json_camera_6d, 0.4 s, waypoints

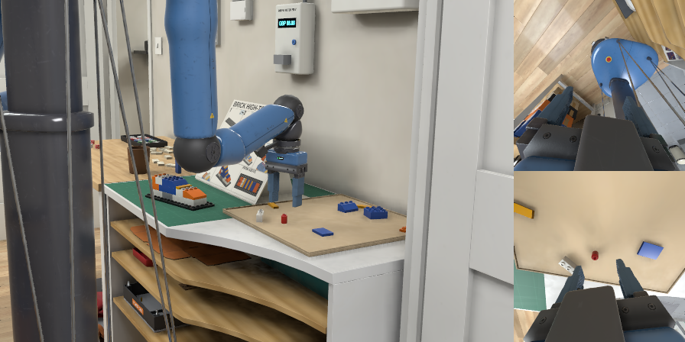R 71 71 1597, -2 98 20, 79 14 -60, 61. L -520 46 1552, -3 99 11, 93 6 -35, 94. Base. Camera 451, 1 -98 -19
{"right": {"position": [0.071, 0.071, 1.597], "rotation": [0.615, -0.145, 0.775, 0.789, 0.136, -0.600], "gripper": 0.061}, "left": {"position": [-0.520, 0.046, 1.552], "rotation": [0.354, -0.092, 0.931, 0.935, 0.064, -0.349], "gripper": 0.094}, "base": [0.000, 0.000, 0.000]}

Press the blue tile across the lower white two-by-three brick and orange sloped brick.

{"right": {"position": [0.159, 0.105, 1.528], "rotation": [0.901, -0.070, 0.427, 0.433, 0.184, -0.883], "gripper": 0.061}, "left": {"position": [-0.520, 0.046, 1.552], "rotation": [0.354, -0.092, 0.931, 0.935, 0.064, -0.349], "gripper": 0.094}, "base": [0.000, 0.000, 0.000]}
